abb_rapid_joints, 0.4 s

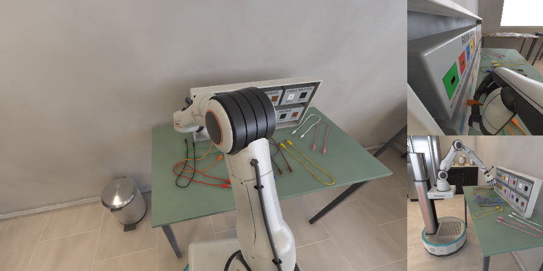R joints -19 27 105 -82 64 149, 716 31 98, 57 -4 -82, -4 -100 2, 2, tips 21 51 154, 26 84 158, 9 64 89, -14 61 80, -31 59 72. Torso joints 461. Base. Camera 23 149 731, 71 -7 -70, -10 -100 0
MoveAbsJ [-19.2,27.4,104.9,-82.1,64.0,149.4], vmax, fine, tool0;
g_MoveTo 1.6;
Set_thumb [21.2,50.7,154.0];
Set_index [25.7,83.6,157.9];
Set_middle [9.2,63.6,88.9];
Set_ring [-14.4,60.9,79.5];
Set_little [-31.3,59.2,72.0];
Set_torso [460.9];
Set_base [0.0,0.0,0.0];

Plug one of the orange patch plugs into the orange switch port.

MoveAbsJ [-19.2,27.5,104.9,-82.1,64.0,149.4], vmax, fine, tool0;
g_MoveTo 7.7;
Set_thumb [21.3,46.3,154.0];
Set_index [24.8,87.2,157.9];
Set_middle [9.2,63.6,88.8];
Set_ring [-14.7,61.3,79.2];
Set_little [-30.7,59.1,72.0];
Set_base [-0.3,-0.3,0.0];
